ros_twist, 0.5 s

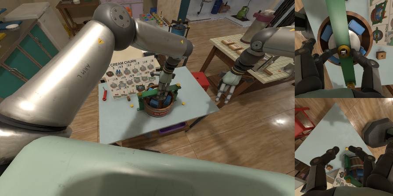R 579 -384 249, 0 0 -100, -98 20 0, 23, tips 0 -21 145, 23 102 129, 0 20 147, -23 101 131. L 561 -15 218, -8 19 -98, 98 17 -5, 29, tips 0 24 145, 23 -77 145, 0 -22 146, -23 -78 145. Base. Camera 127 7 735, 55 8 -83, 14 -99 0

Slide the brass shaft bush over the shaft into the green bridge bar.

right_twist: {linear: {x: 0.000, y: 0.000, z: 0.000}, angular: {x: 0.00, y: 0.00, z: 0.00}}
right_gripper: {position: 0.024}
right_thumb: {thumb_x: 0.000, thumb_y: 0.000, thumb_z: 0.000}
right_index: {index_x: 0.000, index_y: 0.000, index_z: 0.000}
right_middle: {middle_x: 0.000, middle_y: 0.000, middle_z: 0.000}
right_ring: {ring_x: 0.000, ring_y: 0.000, ring_z: 0.000}
left_twist: {linear: {x: 0.000, y: 0.002, z: -0.010}, angular: {x: 0.00, y: 0.00, z: 0.00}}
left_gripper: {position: 0.014}
left_thumb: {thumb_x: 0.000, thumb_y: 0.000, thumb_z: 0.000}
left_index: {index_x: 0.000, index_y: 0.000, index_z: 0.000}
left_middle: {middle_x: 0.000, middle_y: 0.000, middle_z: 0.000}
left_ring: {ring_x: 0.000, ring_y: 0.000, ring_z: 0.000}
cmd_vel: {linear: {x: 0.000, y: 0.000}, angular: {z: 0.000}}
